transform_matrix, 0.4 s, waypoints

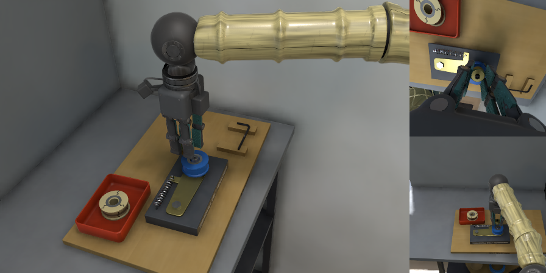R 772 228 120, 1 0 -100, 75 -66 1, 25. Camera 142 322 660, 75 -16 -64, -24 -97 -5
matrix: 0.664 0.748 0.012 0.772 0.748 -0.664 0.000 0.228 0.008 0.009 -1.000 0.120; gripper: 0.025

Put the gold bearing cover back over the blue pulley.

matrix: 0.539 0.843 0.006 0.763 0.843 -0.539 -0.001 0.216 0.002 0.005 -1.000 0.109; gripper: 0.015
